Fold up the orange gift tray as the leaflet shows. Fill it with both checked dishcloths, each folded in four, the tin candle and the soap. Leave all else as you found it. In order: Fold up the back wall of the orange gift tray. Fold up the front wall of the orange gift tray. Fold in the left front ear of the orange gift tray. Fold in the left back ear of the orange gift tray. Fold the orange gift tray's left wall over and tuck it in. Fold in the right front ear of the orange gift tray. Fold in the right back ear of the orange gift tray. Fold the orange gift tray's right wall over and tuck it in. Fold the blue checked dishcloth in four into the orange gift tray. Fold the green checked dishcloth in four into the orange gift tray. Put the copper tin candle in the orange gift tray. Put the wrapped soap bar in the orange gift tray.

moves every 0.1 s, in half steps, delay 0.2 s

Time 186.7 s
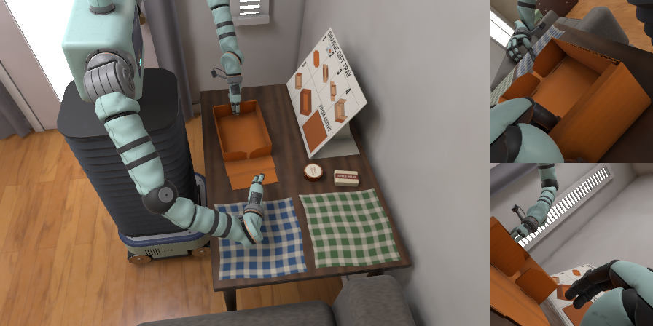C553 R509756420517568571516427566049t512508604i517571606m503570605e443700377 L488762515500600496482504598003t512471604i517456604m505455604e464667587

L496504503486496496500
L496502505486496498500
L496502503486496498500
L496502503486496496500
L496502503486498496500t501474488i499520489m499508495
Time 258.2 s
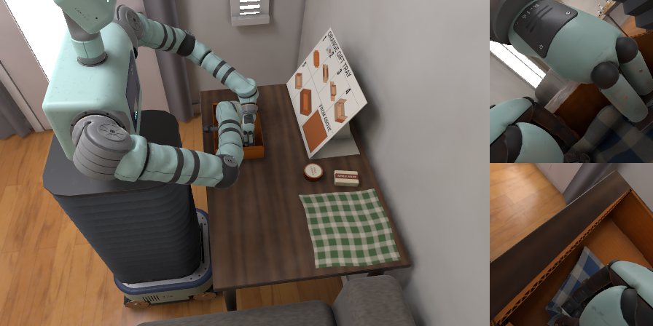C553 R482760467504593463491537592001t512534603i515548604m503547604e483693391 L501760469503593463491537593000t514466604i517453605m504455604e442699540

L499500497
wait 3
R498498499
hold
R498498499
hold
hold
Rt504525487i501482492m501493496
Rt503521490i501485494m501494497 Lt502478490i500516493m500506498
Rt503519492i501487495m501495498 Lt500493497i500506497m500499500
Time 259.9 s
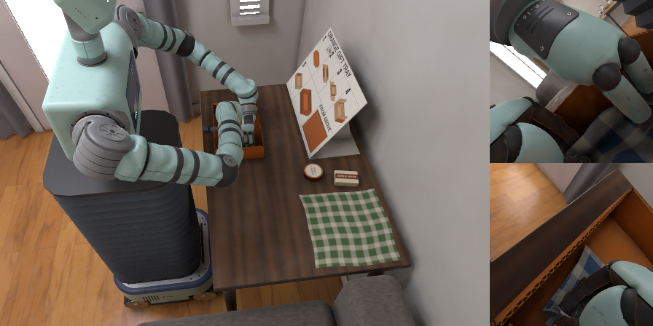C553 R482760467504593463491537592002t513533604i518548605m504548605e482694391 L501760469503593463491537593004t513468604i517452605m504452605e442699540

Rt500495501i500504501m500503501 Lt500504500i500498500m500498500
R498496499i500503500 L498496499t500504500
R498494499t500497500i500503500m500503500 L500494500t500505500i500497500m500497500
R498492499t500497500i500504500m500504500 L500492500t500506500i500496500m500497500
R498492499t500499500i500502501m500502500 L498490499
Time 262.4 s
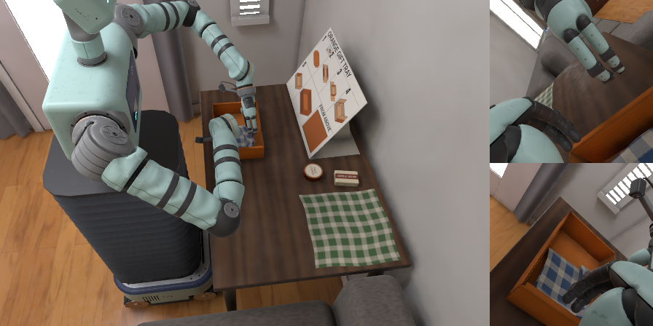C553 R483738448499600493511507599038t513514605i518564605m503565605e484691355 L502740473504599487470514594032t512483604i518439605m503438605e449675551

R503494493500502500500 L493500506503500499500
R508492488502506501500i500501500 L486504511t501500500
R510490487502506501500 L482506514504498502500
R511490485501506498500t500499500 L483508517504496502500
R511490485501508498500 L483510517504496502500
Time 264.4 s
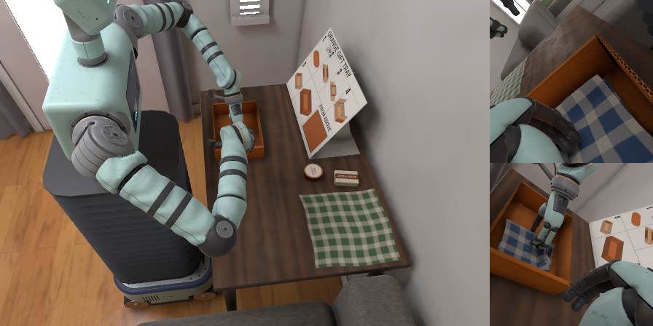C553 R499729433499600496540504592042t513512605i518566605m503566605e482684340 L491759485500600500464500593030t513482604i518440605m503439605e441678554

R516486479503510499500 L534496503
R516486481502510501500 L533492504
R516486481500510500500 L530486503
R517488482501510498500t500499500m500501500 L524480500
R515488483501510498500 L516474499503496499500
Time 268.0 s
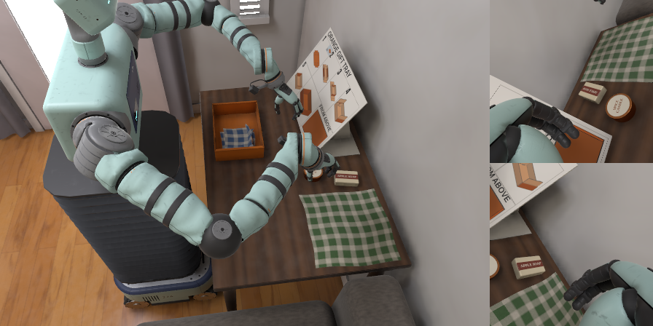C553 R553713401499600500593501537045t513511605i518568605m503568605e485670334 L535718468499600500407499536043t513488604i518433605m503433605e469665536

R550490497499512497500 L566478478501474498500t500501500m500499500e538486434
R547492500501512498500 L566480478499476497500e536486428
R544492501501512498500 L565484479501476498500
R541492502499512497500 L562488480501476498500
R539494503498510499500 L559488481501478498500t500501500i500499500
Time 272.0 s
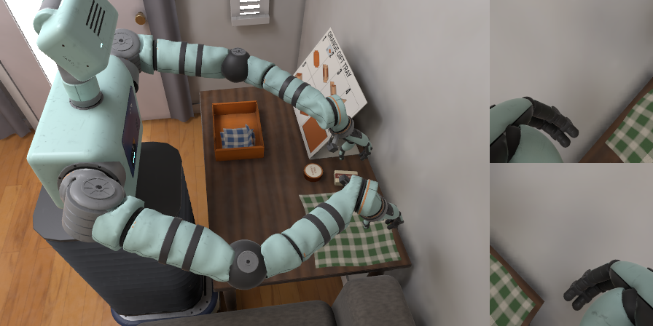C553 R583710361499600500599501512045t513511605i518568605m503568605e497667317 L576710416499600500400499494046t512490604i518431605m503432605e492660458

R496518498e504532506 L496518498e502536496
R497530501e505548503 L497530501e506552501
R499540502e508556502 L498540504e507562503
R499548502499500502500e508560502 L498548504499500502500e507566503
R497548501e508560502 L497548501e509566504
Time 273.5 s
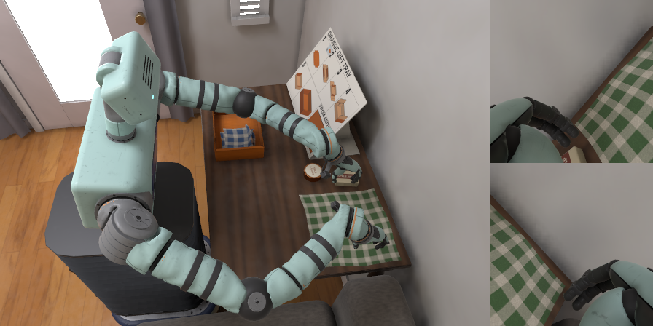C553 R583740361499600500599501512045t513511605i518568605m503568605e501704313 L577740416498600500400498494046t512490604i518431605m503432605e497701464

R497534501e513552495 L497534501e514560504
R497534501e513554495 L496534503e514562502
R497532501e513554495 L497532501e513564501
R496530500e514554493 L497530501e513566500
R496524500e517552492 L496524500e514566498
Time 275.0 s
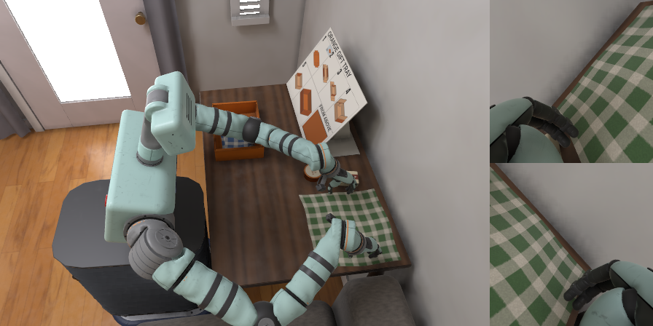C553 R583757361499600500599500512045t513511605i518568605m503568605e507730308 L576756416499600500400499494046t512490604i518431605m503432605e503735466

R500518500 L500518500499496497500
R500518500499500497500 L502518501499496497500
R500516500 L499516502
R499510502 L499510502500498500500
hold
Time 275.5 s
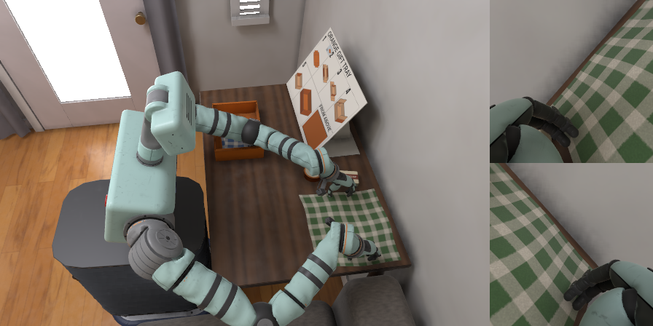C553 R583761361500600500599500512045t513511605i518568605m503568605e506732308 L577761416501600500400501490046t512490604i518431605m503432605e502737466

R497498501 L497500501
hold
hold
R499498502 L497500501
R499502502 L497504501
R497502501 L496506503
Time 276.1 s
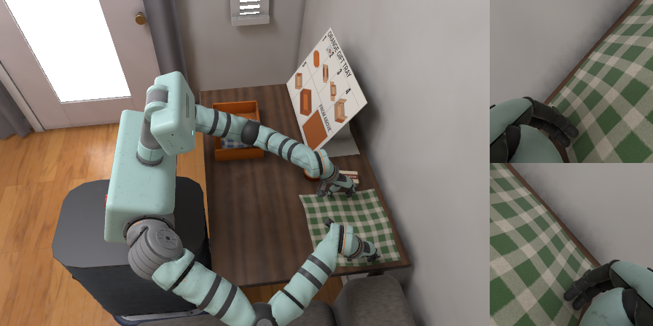C553 R583763360500600500599500512045t513511605i518568605m503568605e506733308 L577762416501600500401501490046t512490604i518431605m503432605e502737465

R497504501 L496506503
L497508501
Rt500499500 L499508502
R500506500
Rt501500500i500499500 Lt500499500i500501500
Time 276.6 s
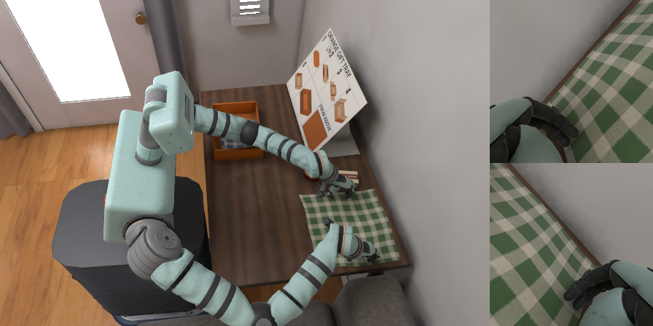C553 R583763361501600500599499512045t513511605i518568605m503569605e506733308 L577763416501600500401501490046t513489604i518431605m503431605e502737465

Rt500504500i499497500m500499500 L499506502t500495500i499503500m500501500
Rt501512498i499492499m500496499 Lt501486499i499509500m500504500
R499504502t501520497i499488498m500493499 Lt501478496i499514498m500507499
Rt501520496i500488498m500493499 L499504502t502478496i500514498m500508499
Rt502519495i500488497m500492499 Lt502480495i500514497m500509499
R498502499t501508498i500493499m500494500 Lt500493499i500507499
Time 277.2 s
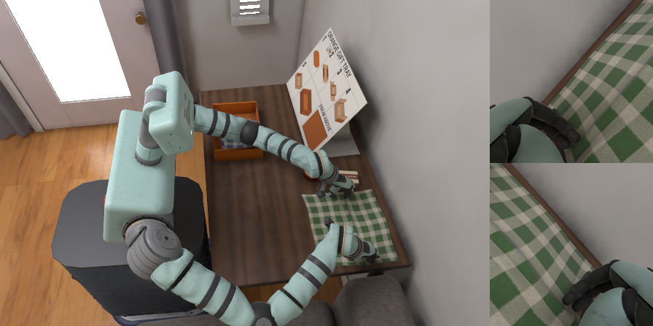C553 R583763361501600500599499512026t513523603i517560604m503564604e506733308 L577763416501600500401501490025t513476603i517441605m503436604e502737465

R497502501t500499501i500498500 L496504503t499501501i500503500m500504500
R497502501t499494503i500501501 Lt499505503i500499501m500502501
R497504501t499493503i500503502 L498506504t499506502
Rt499495502m500500502 Lt499505502i500498501
R499506502t499495502 Lt499505502
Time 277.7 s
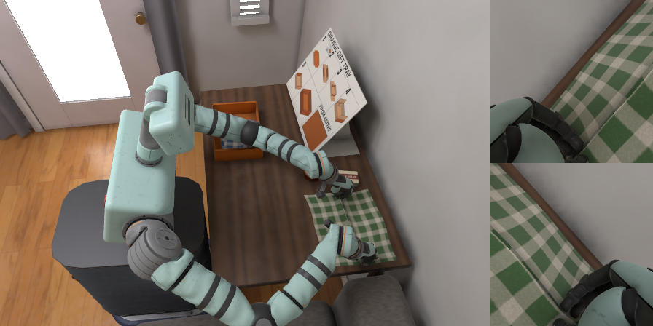C553 R583764360501600500599499512011t514530602i517552603m503557603e506734308 L577764416502600500401502490009t514468602i517449604m504444604e502738465

Lt499505502m500500501
Rt500495501i500504501m500501501 Lt499506501i500497501m500499501
R497506501t500492501i500506501m500503501 Lt499509502i500494501m500497501
Rt500489501i500508501m500505501 Lt499512502i500491501m500494501
Ri500508501m500506501 L497506501t499512502i500491501m500494501
Rt499491501i500508501m500506501 Lt499513501i500492501m500494501
Rt499492501i500507501m500505501 L499506502t499514501i500493501m500495501
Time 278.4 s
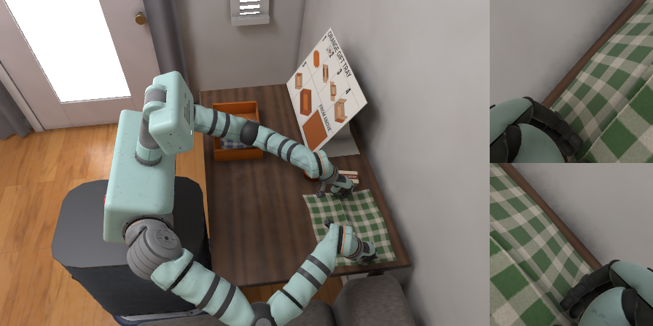C553 R583763361501600500599499512017t513526603i517555605m503557604e506734308 L577763416501600500401501490014t513472603i517446604m504444604e502737465

Rt499492502i501506501m500504501 Lt500514501m500495501
Rt500496501i501503500 L499506502t500508501m500497501
Rt500503500i500498500m500499500 Lt500497500i500501500m500501500
Rt501511498i500492498m500496499 L499506502t501485498i500509498m500504499
R498506499t502519495i499486497m500493498 Lt502474493i500516496m500508498
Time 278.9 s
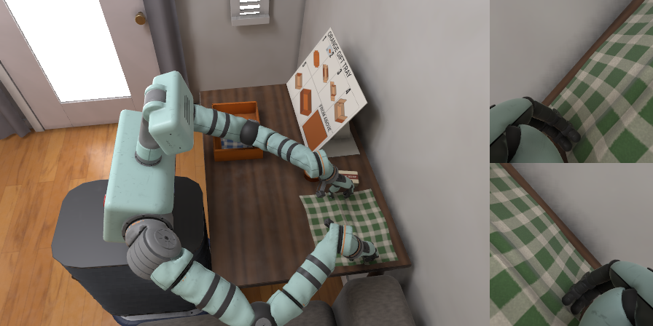C553 R583763361501600500599499512032t513518604i518562605m504562605e506733308 L577763416501600500401501490034t513484604i517437605m504438605e502737465

Rt502523493i499485496m500492498 Lt503468489i500520494m500510497
R500504500t503524491i499485496m500491498 Lt503476490i499516495m500509498
Rt501514494 Lt501489495i499509497
R499504502t501507498i500494499 Lt500495499i500506499m500502501
Rt500503500i500496500m500499501 L498506504t500499501i500504500m500500501
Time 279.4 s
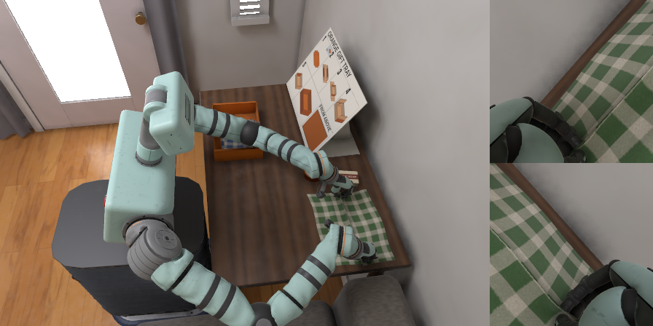C553 R583764360501600500599499512003t514536600i517549603m504554603e506734308 L577764416501600500401501490001t514462600i518450603m504448602e502738465

R497506501t500500501i501498500 Lt500502501i500502500
Rt499498501i501499500m500500501 Lt499503502i500501501m500500501
Rt499497501i500500501m500500501 Lt499504502i500500501m500499501
Rt499496501i500501501 Lt499505502i500499501
Ri500502501m500501501 L497508501i500498501m500498501
Rt500494502i500504501m500502501 Lt500506501i500497501m500497501
Rt500492502i500506501m500503501 L497506501t500509502i500495501
Rt499492502 Lt500509502m500497501
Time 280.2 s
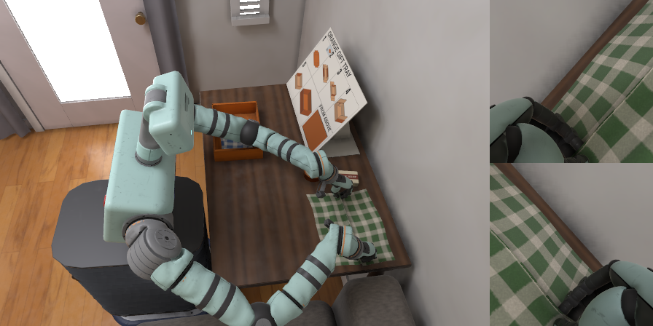C553 R583764361501600500599499512005t513532602i517548604m504551604e506734308 L577764416502600500401502490005t513467602i517450604m504449604e502738465

R500506500t499491502i501506502m500504502 Lt500509502i501495501m500497501
Rt499493502i501505502m500503502 Lt500506502
Rt500499501i500502501m500501501 Lt500501501i500499501m500499501
Rt501508498i500496499m500498500 Lt501492498i500505499m500502500
Rt502515495i500491497m500495498 L499506502t501484494i499510496m500505498
Lt502483494i499511496m500506498
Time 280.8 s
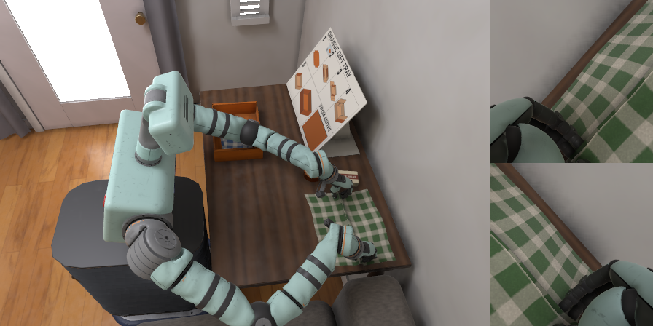C553 R583763361501600500599499512013t513527604i518553605m504553605e506734308 L577763416501600500401501490013t513472604i518447605m504446604e502738465

R497504501t502517492i499489495m500494498 Lt502480490i499514494m500507497
Rt502520491i499487495m500494498 Lt503480490m500506498
R497506501 Li500514494m500506498
Rm500494498 L498506504t503481490
Rt502518492i500488495 Lt502484492i500513496
Rt502514494i500489496m500494498 Lt501487494i499511497m500504499
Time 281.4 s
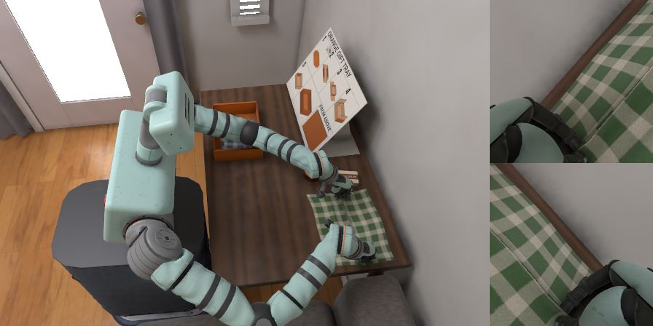C553 R583764361501600500599499512001t513535602i517549604m504550604e506734308 L577764416501600500401501490000t513463602i517451603m504451603e502738465

Rt503521489i499484493m500492497 Lt502480490i499515494m500506498
Rt503522488m501491497 L497508501t502478488i499516493m501507497
Rt503523487i500483492 Lt503477487i499517492m501508497
Lt503476487i500518492
Rt505524487
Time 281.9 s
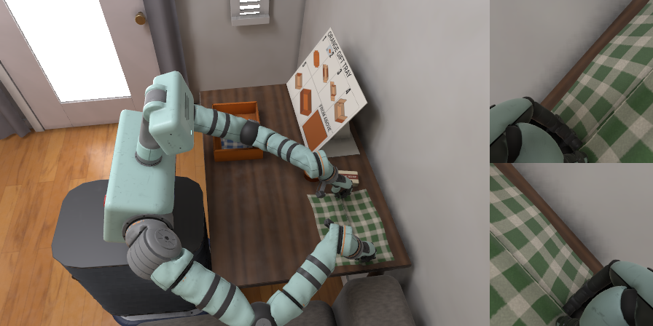C553 R583764361501600500599499512001t512536602i514549604m503549604e506734308 L577764416502600500401502490000t514464602i516452604m503452604e502738465

Li496516493
Ri502482492 L499506502i497517492
Rm500491496 Li499518492
hold
hold
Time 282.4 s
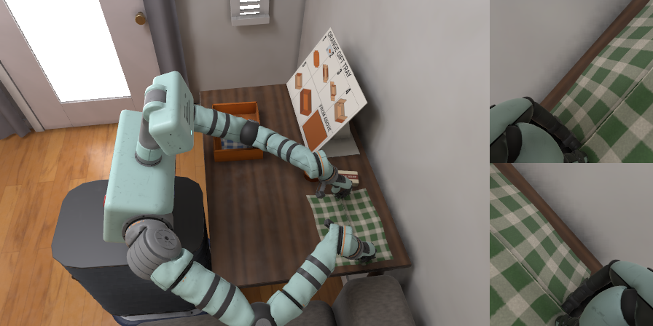C553 R583763360501600500599499512000t513536602i517549604m504549604e506734308 L577764415502600500401501490000t514463602i515451604m504454604e502738465

hold
R499502502 L500502504
R499490502500500500500e497490507 L500490504500500500500m500507497e492492489
R497472501e490474511 L498472504e482478481
R495454502e486458516 L495454502501500498500e480456477
R491446500e487450518 L491446500t503475486i502519491e480446477
R494442499e489448519 L494442499e482444476
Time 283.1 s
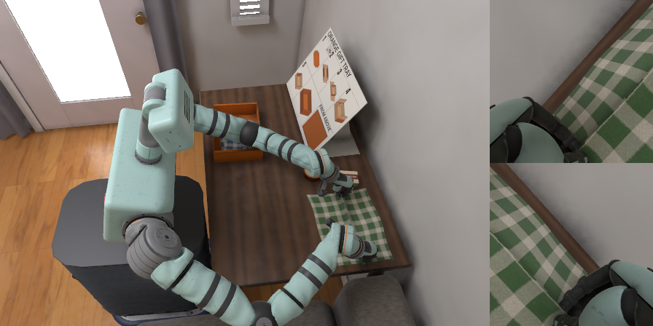C553 R584761361501600500599499512001t515535602i519549604m505548604e505731309 L578761416501600500401501490000t514463602i515452604m503455603e500736463

R497452501500500500500e491452520 L499452502e485446480
R501460503t502525486e489456519 L499462502i501520491e486448482
R499462502e489456519 L499462502e485448484
R497462501e490454517 L497462501e485446484
R497460501e490454517 L495460502m501506497e487446485
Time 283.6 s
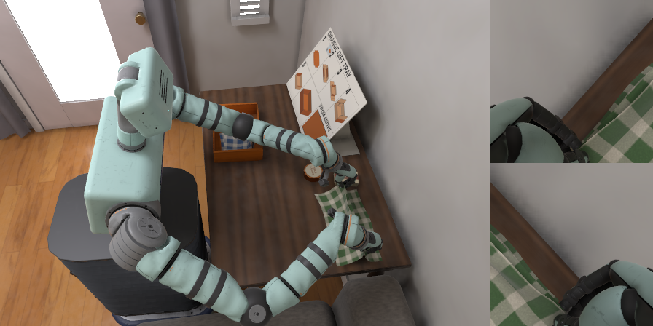C553 R583747361501600500599499512001t514535603i519549604m505548604e501717313 L577747416502600500401502490000t515463602i516451605m503455604e495722458

R497460501e492456518 L495460502t501475486e487446485
R497460501e492456518 L497460501e488444483
R497460501e492456518 L497460501e488444483
R497462501e492456518 L497462501m500506497e490444484
R496462503e493456519 L496464503i499521490e490444484
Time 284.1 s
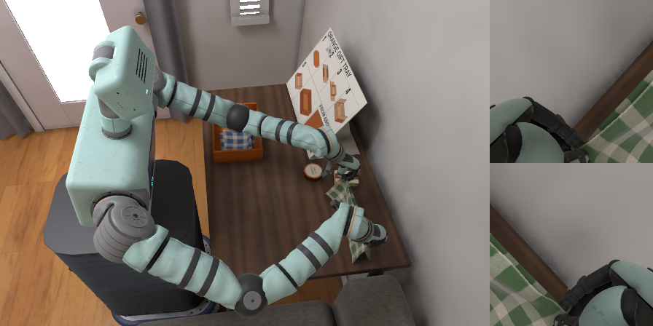C553 R583736360501600500599499512000t514536602i519549604m505548604e498705316 L577736416502600500401502490000t516463603i518451605m504456603e492707454

R497462501e493456521 L496464503e490444484
R497462501e493456521 L497462501t501475486e491442482
R497460501e493454519 L497460501e491442481
R497460501e494454522 L497460501e491442481
R497462501e493456523 L496462503i500522490e491440481
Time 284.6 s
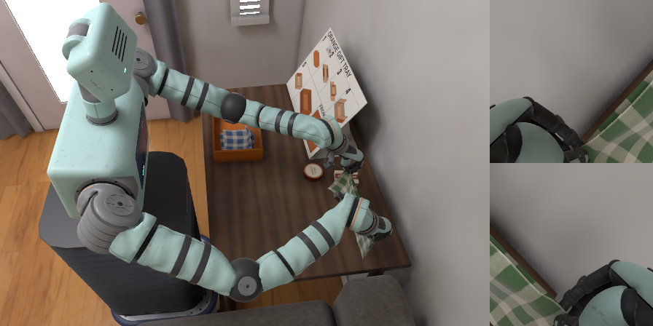C553 R583726360501600500599499512000t514536602i519549604m505549604e496693320 L577726416502600500401502490000t516463603i517451605m503457603e489693450

R496470503500500500500e493458525 L495470502e492440479
R497482501e494468522 L495482502500500500500m501505497e494454480
Re499488517 Lt501475485e500478487
R497498501
L499496502
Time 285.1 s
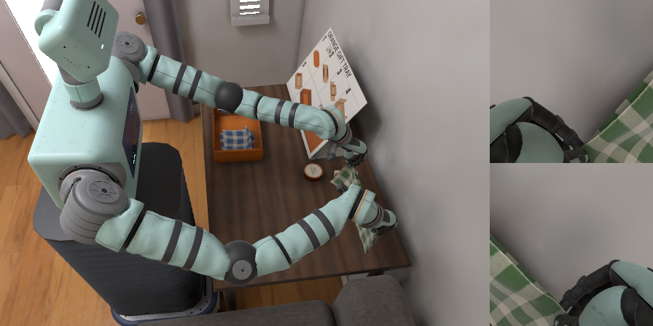C553 R583718361501600500599499512000t514536602i519549605m505549604e493681325 L577718416502600500401502490000t516462603i517451605m503457603e486678446

hold
R496492500500500500500
hold
hold
hold
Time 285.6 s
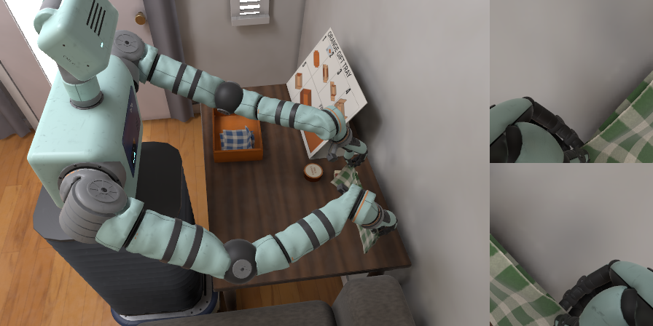C553 R584719360501600500599499512000t514536602i519549605m505549605e493682325 L578719416501600500401502490000t516462603i517451605m503457603e486679445

hold
hold
hold
hold
hold
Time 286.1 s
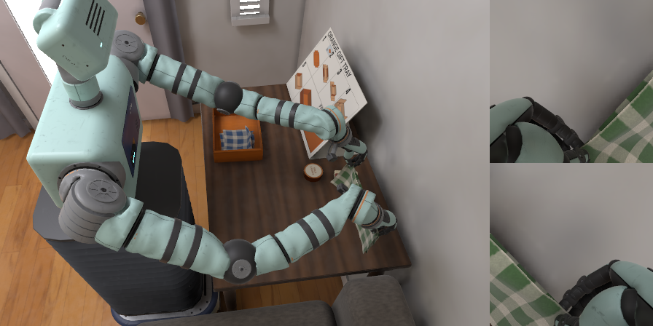C553 R583719360501600500599499512000t514536602i519549605m504549605e493682325 L578719416502600500401502490000t516462603i517451605m503457603e486679445

R497496501i497481491
hold
hold
Rm499489495
Ri495483492
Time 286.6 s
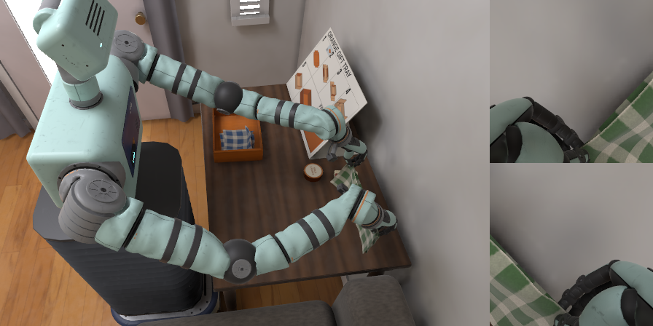C553 R584719360501600500599499512000t514536602i521549605m505550605e493682325 L577719416502600500401502490000t516462603i517451605m503457603e486679445

Rm500489495
Rt503523487i495484492
hold
hold
Ri497482491
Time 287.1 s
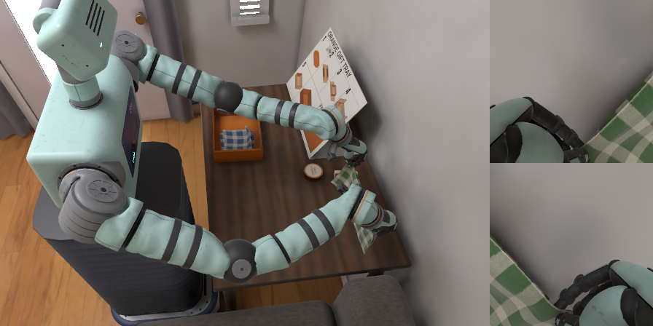C553 R584719360501600500599499512000t514538602i522547604m503547604e493682325 L577719416502600500401502490000t516462603i517451605m503457603e486679445

hold
hold
hold
hold
hold
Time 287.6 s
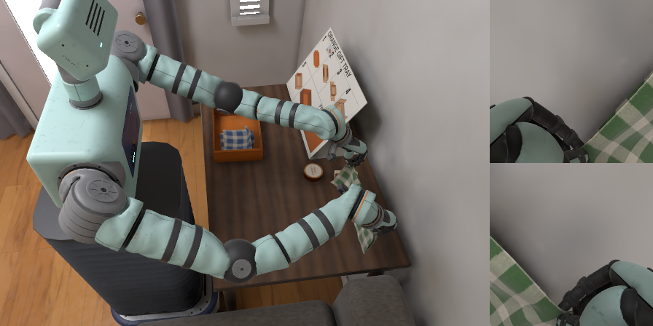C553 R584719360501600500599499512000t512538602i518548604m503546604e493682325 L578719416502600500401502490000t516462603i517451605m503457603e486679445

hold
hold
hold
R482496505 L482498505
R470498508499500497500 L468500507501498498500
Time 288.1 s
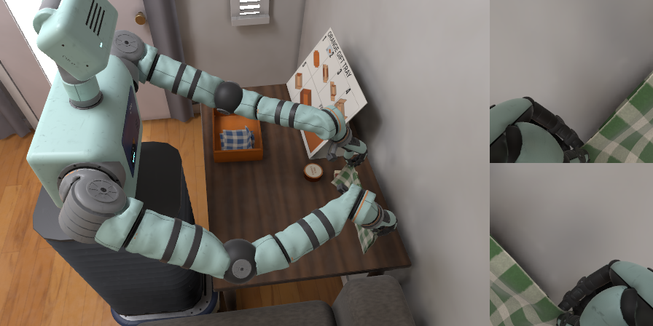C553 R584719360501600500599499512000t512538602i518548604m503546604e493682325 L578719416502600500401502490000t516462603i517451605m503457603e486679445

R463500509500500496500 L461500508500498496500
R463502509502500496500 L460502510
R460504510502500496500 L459504512499498497500
R459506512500500496500 L457506511500498496500e479538532
R458508514500500496500 L457508513503498495500e480532544
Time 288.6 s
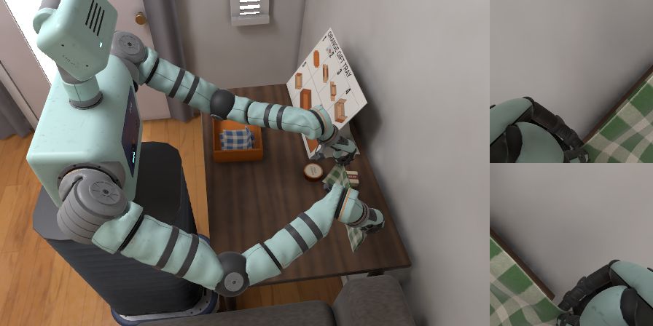C553 R576720362504600501599496512000t512538602i518548604m503546604e489688321 L569720418504600500401504489000t516462603i517451605m503457603e481690450

R457510515501500494500 L456510515502500496500e480528544
R455512516501500494500 L455512516500500496500e479526545
R454516518501500494500 L454516518501500494500e475524548
R455520521501500494500 L453520520501500494500
R455522521501500494500 L455524521500500496500
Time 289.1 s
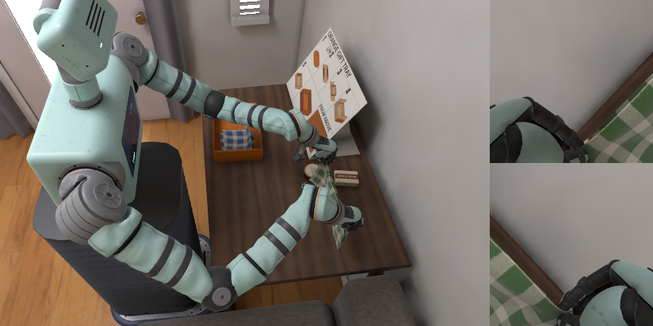C553 R565723366510600501599490512000t512538602i518548604m503546604e482696316 L558723421510599501401510488000t516462603i517451605m503457603e474700461

R453524520501500494500 L455526521501500494500e457538522
R452526517501498494500 L454526518501500494500
R453528516502498492500 L454528518501500494500
R454528514502500492500 L454530514502500492500
R453530511502500492500 L453530511502500492500
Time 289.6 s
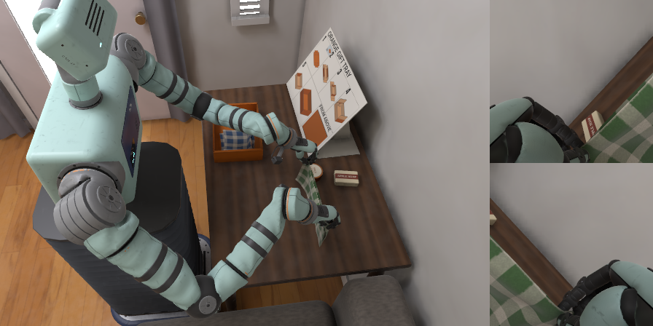C553 R554730371516599502598484512000t512538602i518548604m503546604e473705314 L547729426516599502402516488000t516462603i516451605m503457603e462710469

R451530506501500494500 L451530506501500494500
R448526502501500494500e463520485 L451526501501500494500
R448522498e462516482 L448522498500500496500
R449522496499500497500e460516486 L446522497500500496500
R449522496500500496500e458516485 L449522496
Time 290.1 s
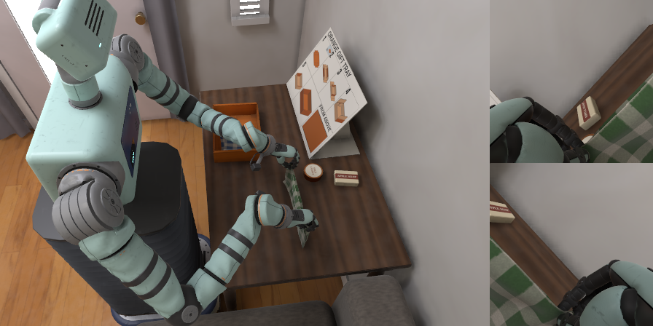C553 R539739373523597503596477512000t512538602i518548604m503546604e462712312 L533739428523597503404524488000t516462603i516451606m503457603e449717475

R449524496e458514485 L452522495501500498500
R453524496501500498500e462512487 L453524496
R456526495 L456526495501500498500
R458528496 L458528496
R460526495501500498500 L460528497e472504509
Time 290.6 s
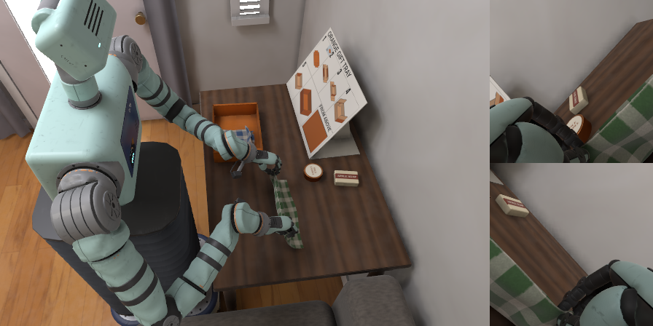C553 R526746372526597503596474512000t512538602i518548604m503546604e450716307 L520746427526597503404526488000t516462603i516451606m503457603e437721478

R462528496 L462528496e475502511
R464528497 L466528497
R469526496 L468528498501500498500
R470524497498500499500 L470526497
R473524496 L472524498
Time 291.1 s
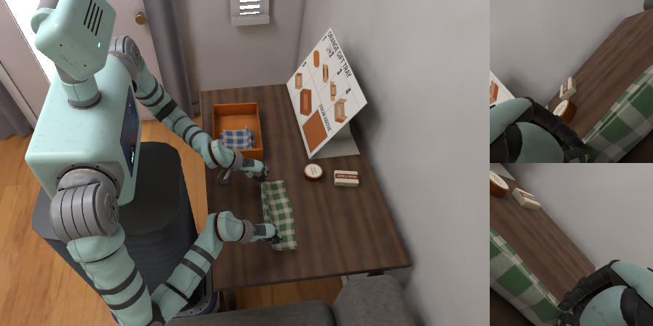C553 R516754371527596504596473511000t512538602i518548604m503546604e441718305 L510754426527596503404527488000t516462603i516451606m503457603e429723479

R475522497 L475522497
R477520498 L477520498
R487510499 L487510499
R496502500
hold
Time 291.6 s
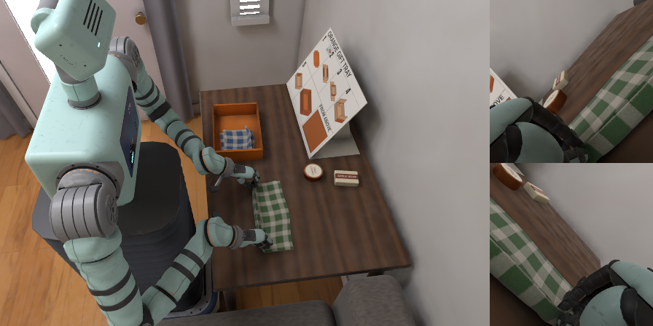C553 R510760370527596503596473512000t512538602i518548604m503546604e434719304 L503761425527596503405528489000t516462603i516451606m503457603e423724480

hold
L497496501
R498496499
hold
R499496497
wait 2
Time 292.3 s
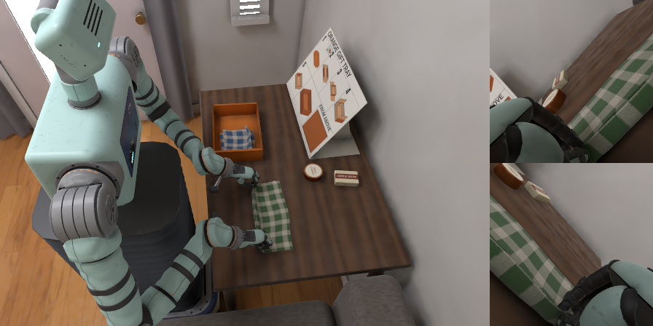C553 R510761370527596503596473512000t512538602i518548604m503546604e434719304 L503761425527596503405527489000t516462603i516451606m503457603e423724480

hold
R489500499502500496500e496498494 L489500499500500496500
R481504498502500492500 L483504499501500494500
R481504498502500492500 L481504498501500494500
R483504499501500494500i498482492 L483504499501500494500t501475486
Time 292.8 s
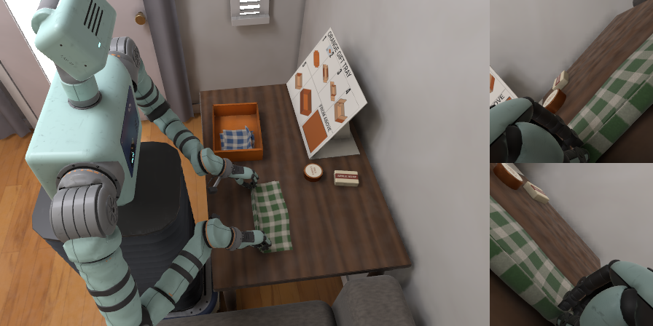C553 R509761369529596503595471511000t512538602i518548604m503546604e433719303 L502761425529596503405529489000t516462603i516451606m503457603e422724480

Rt503516492i498486494m500494497 Lt500482491i500518493m501503499
Rt501502499i499495498m501500500 L496500500t498497498i501508497m501497501
Rt500492502i499501500m500503501 Lt497508501i501500499m500493502
R498496499t501490503i500502501m501504502 Lt496510501m500493502
Rt500490503 Lt495510502i500499500m500493502
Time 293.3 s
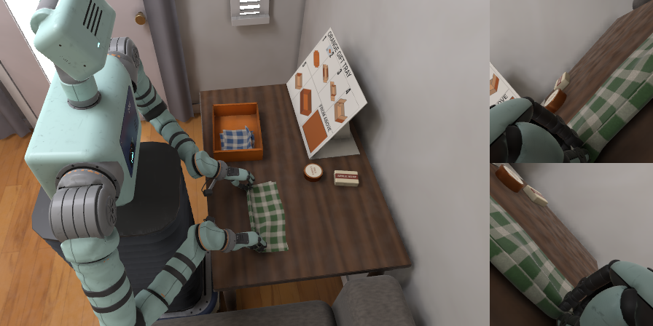C553 R506762369532595504594468511000t513537602i518548605m503547604e430719302 L500762424532595504406532489000t516463603i517451606m504456603e419724480

Rt500490502i500504501m501505501 L497496501t497508501i500497500m500495501
Rt500496500 Lt499504501
Ri500503500m500504500 L499496502i500498500m500499500
Lt501501500
R497496501t500498500i499503500m500503500 Lt501503500i500497500m500498500
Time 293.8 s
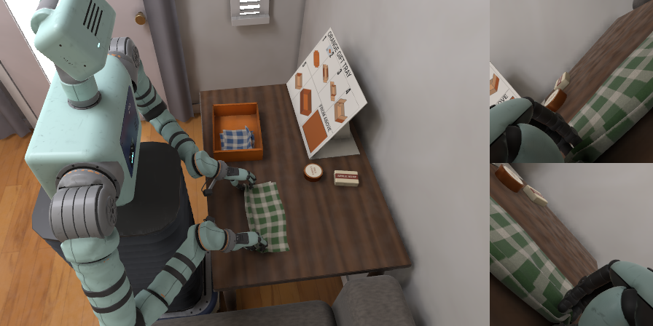C553 R506762369532595504594468511013t513526605i518552606m504553606e430719302 L499762424532595504406532489013t512473604i518449605m503448605e419724481

Rt500497500i499503499 L498496499i500498500
R497494501i499504499m500503499 L498494499t500504500i500497500m500497500
R497492501499500502500t500497500i500504499m500503499 L496492500499500502500t500504500i500497500m500497500
R497492501500500504500t500497500i500504500m500504499 L496492500498500504500e504498502
R496490500500500504500t500497500i500505500m500504500 L496490500500500504500t500503500i500496500m500497500e505498503
R496488498498500504500t500496500i500505500m500505500 L496488500500500504500m500497500
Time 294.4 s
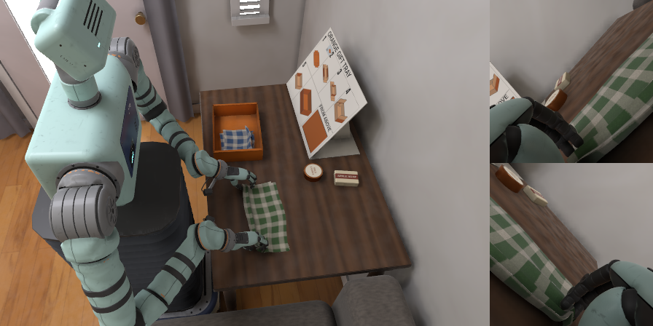C553 R506762369532595504594468511020t512523604i517557605m504557605e430719302 L499762424532595504406532489019t513477604i518445605m503445605e419724481

R496486498497498505500t500496500i500505500m500504500 L496488500500500504500t500503500i500496500m500496500
R497484501499496506500t500496500i500505500m500505500 L498486499500502504500
R499484502499492506500t500497500 L501482498498508508500t500504500i500497500m500496500
R499482502498486508500t500496500i500504500m500504500 L501482498499516511500t500503500m500498500
R499480502498482510500 L503480499500518509500t500504500i500497500m500497500
